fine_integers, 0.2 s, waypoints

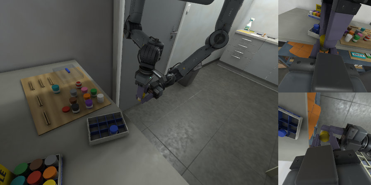R 386 -227 114, -1 0 -100, -82 57 0, 33. L 388 -229 79, 56 -80 -21, -82 -58 0, 31. Base. Camera 876 -345 527, -76 16 -63, 9 99 14
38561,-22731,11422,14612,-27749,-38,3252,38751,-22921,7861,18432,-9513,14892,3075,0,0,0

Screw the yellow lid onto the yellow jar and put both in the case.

38617,-22726,11454,14523,-27820,-16,45,38713,-22941,7840,18582,-9416,14939,5967,12,-20,1
